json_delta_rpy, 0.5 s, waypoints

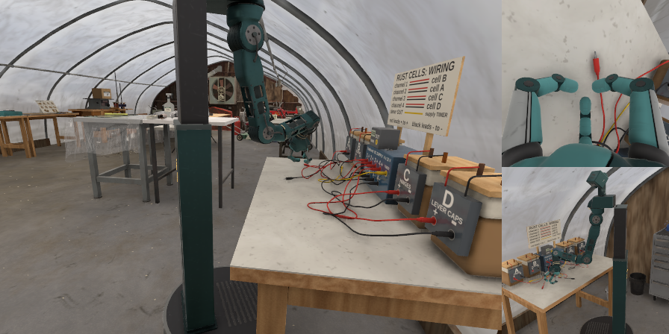R 455 178 42, 43 31 -85, 85 -45 27, 25, tips 0 -21 136, 17 10 137, -18 11 137. Base. Camera -205 -926 327, 31 92 -25, 95 -32 2

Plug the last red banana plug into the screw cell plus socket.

{"arm": {"position": {"x": 25.3, "y": -3.2, "z": 15.0}, "rotation": {"roll": -8.2, "pitch": -13.3, "yaw": 21.6}, "thumb": {"thumb_x": 0.0, "thumb_y": 0.1, "thumb_z": 0.1}, "index": {"index_x": 0.2, "index_y": -0.1, "index_z": -0.7}, "middle": {"middle_x": -0.1, "middle_y": 0.4, "middle_z": 0.1}}, "base": {"forward": -0.6, "left": 0.0, "turn_left": 0.0}}
